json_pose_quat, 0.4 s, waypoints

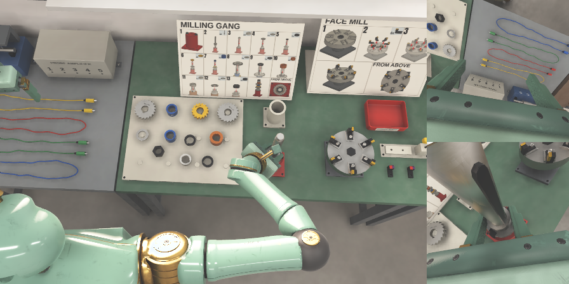R 386 -549 138, 47 -56 -68, -77 -64 -1, 40. L 481 157 415, 0 0 -100, 0 100 0, 110. Base. Camera 11 -350 1301, 34 0 -94, -5 -100 -1
{"right": {"position": [0.386, -0.549, 0.138], "rotation": [0.164, 0.829, -0.394, 0.362], "gripper": 0.040}, "left": {"position": [0.481, 0.157, 0.415], "rotation": [0.000, 0.001, -1.000, 0.000], "gripper": 0.110}, "base": [0.000, 0.000, 0.000]}

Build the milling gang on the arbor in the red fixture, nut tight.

{"right": {"position": [0.387, -0.549, 0.138], "rotation": [0.165, 0.830, -0.396, 0.356], "gripper": 0.055}, "left": {"position": [0.481, 0.156, 0.416]}, "base": [0.000, 0.001, 0.001]}
